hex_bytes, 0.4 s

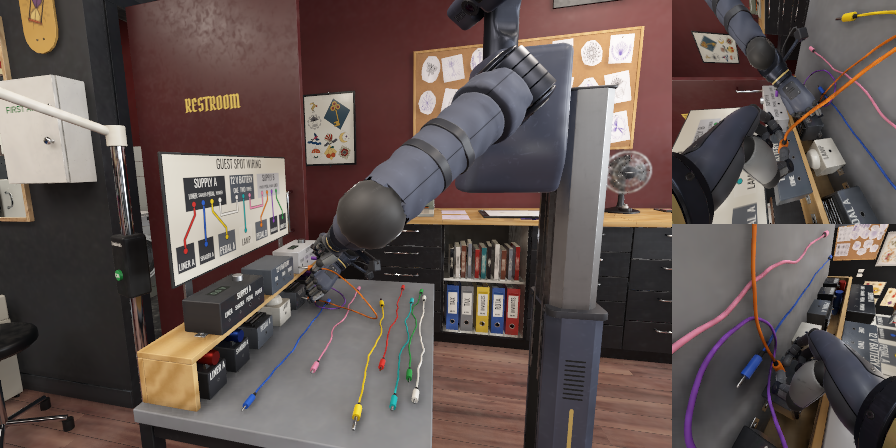R -97 411 1092, -68 68 28, -26 14 -96, 2, tips 21 34 108, 19 56 106, 6 45 63, -10 43 56, -22 42 51. L -69 273 941, -69 68 25, -26 9 -96, 3, tips 17 -34 106, 18 -59 108, 6 -45 62, -10 -43 56, -22 -41 51. Base. Camera 435, 0 16 99, 100 3 0

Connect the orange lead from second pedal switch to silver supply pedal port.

7F280480A6D07F3942FFF80280E7F57FF80581E800800800800800800800800800800800800800800800FFF800800800800800800800800800800800800800800800800800800
